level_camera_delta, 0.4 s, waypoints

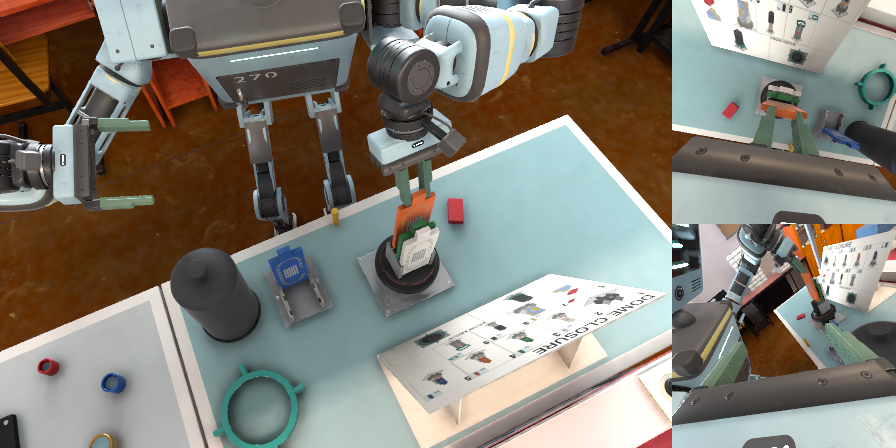R -328 603 432, 96 23 18, 10 31 -95, 110. L 95 650 395, 14 94 -31, -91 0 -42, 23. Base. Camera 951, -4 88 46, 100 5 0

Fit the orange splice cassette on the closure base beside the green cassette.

R500500500 L502520496500501500477
